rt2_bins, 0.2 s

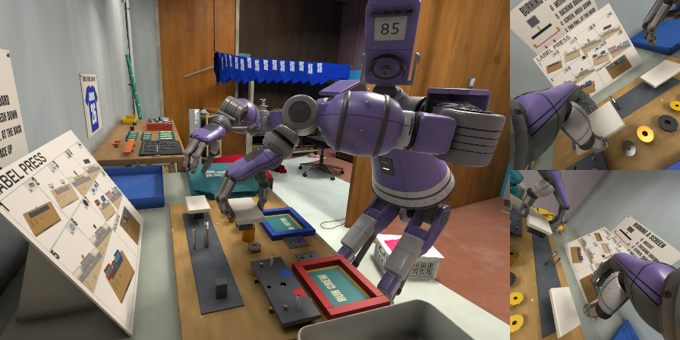R 661 -165 160, 37 1 -93, 80 50 33, 44, tips 15 17 124, 23 76 125, 6 76 125, -10 40 66. L 661 79 139, -1 -5 -100, -96 29 -1, 53, tips 16 -10 125, 21 -77 126, 4 -77 125, -13 -77 121. Base. Camera 954 562 390, -53 -80 -29, -84 54 3

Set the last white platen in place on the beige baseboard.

0 128 128 128 128 128 128 138 128 128 128 128 128 128 128 128 128 128 128 128 153 152 134 128 128 126 155 128 128 128 128 128 128 128 128 128 128 128 128 128 128 128
